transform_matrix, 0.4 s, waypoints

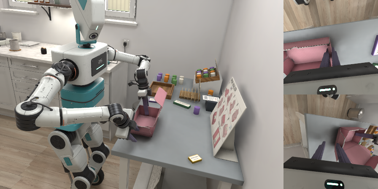R 430 -216 929, 20 60 -77, -1 79 61, 47. L 424 96 889, 22 1 -98, -1 100 0, 9. Base. Camera 623 -1055 1554, -19 89 -42, 97 24 7
right matrix: -0.979 -0.014 0.202 0.430 0.113 0.791 0.602 -0.216 -0.169 0.612 -0.773 0.929; gripper: 0.047
left matrix: -0.976 -0.007 0.216 0.424 -0.006 1.000 0.005 0.096 -0.216 0.004 -0.976 0.889; gripper: 0.009
base: 0.000 0.000 0.000

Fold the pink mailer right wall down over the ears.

right matrix: -0.980 -0.011 0.201 0.428 0.138 0.688 0.712 -0.157 -0.146 0.726 -0.672 0.942; gripper: 0.048
left matrix: -0.977 -0.012 0.211 0.424 -0.011 1.000 0.006 0.096 -0.211 0.003 -0.977 0.889; gripper: 0.004
